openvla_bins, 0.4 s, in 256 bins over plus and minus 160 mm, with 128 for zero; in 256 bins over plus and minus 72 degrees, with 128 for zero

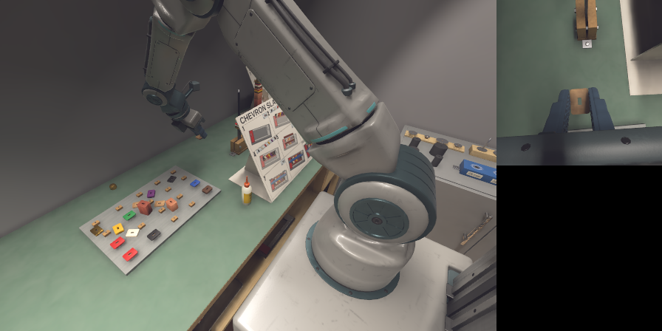R -167 -112 777, 30 40 87, 81 37 -45, 22. Base. Camera 562, 1 -78 -62

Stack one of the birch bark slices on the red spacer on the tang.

169 65 130 128 129 129 28 128 128 128
